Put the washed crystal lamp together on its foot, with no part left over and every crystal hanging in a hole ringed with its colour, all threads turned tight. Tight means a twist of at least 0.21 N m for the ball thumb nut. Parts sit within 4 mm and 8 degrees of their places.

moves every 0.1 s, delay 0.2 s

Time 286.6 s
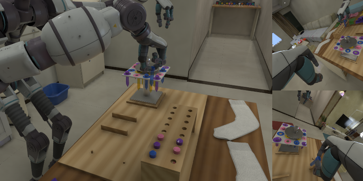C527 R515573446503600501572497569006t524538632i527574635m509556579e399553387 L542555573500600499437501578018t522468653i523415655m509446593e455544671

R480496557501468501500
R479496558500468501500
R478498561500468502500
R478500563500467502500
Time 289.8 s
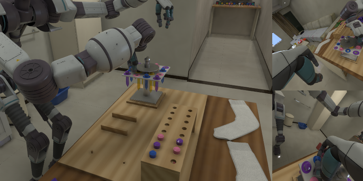C527 R496596502500600508476493597009t524537633i527576636m509556578e420571411 L542555573500600499437501578018t522468653i523415655m509446593e455544671

R503477480500506500500t500493500i499509499m500499507
R506482461500511500500t500496500i499507500m500498509e484489477
R509490444500515501500t499500500m500498509e475491470
R511496433500518501500t500502500m500500507e470493467
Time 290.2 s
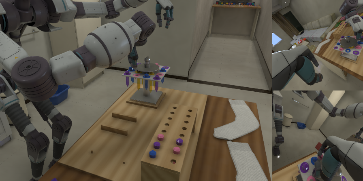C527 R496588497501600507482493598017t524531633i526582635m509555582e417567406 L543555573500600499437501578018t522468653i523415655m509446593e455544671

R511500432500520500500m500501505e468496468
R511502432499521500500m500501504e467497470
R511502433499522500500e468496473
R511503432499522500500e469496476
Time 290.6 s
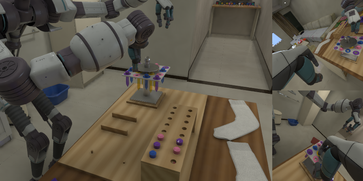C527 R501586471502600507507493599017t524532633i526584635m509554591e405565394 L542555573500600499437501578018t522468653i523415655m509446593e455545671

R510505432499523500500e470496478
R510507432499523500500e473496481
R511507433499523500500e474496483
R512508433499523500500e477496486
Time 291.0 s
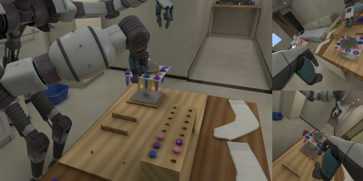C527 R504587447503600506534494594017t524532633i526584635m509554593e395563387 L542555573500600499437501578018t522468653i523415655m509446593e455544671

R511508433499523500500e481497488
R511509433498523500500e483497490
R511511433498522500500e486497492
R511512434499521500500e490496494
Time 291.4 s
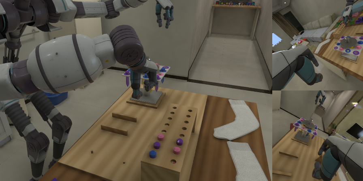C527 R509590417504600504565495576017t524532633i526584635m509554593e384562380 L542555573500600499437501578018t522468653i523415655m509446593e455544671

R511514434499520500500e494498496
R511517436499519500500e497499498
R511519442499517500500
R508522457499513500500
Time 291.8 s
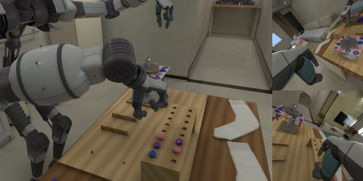C527 R513595390503600502584496554017t524532633i526584635m509554593e382561378 L542555573500600499437501578018t522468653i523415655m509446593e455544671

R505526474499509500500
R503525489
R501521497
R501511501
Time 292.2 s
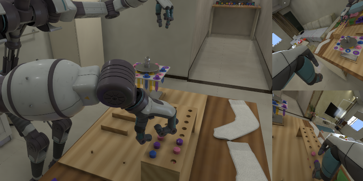C527 R516605374503600502592497539017t524532633i526584635m509554593e382563379 L542555573500600499437501578018t522468653i523415655m509446593e455544671

R500505501
hold
hold
hold
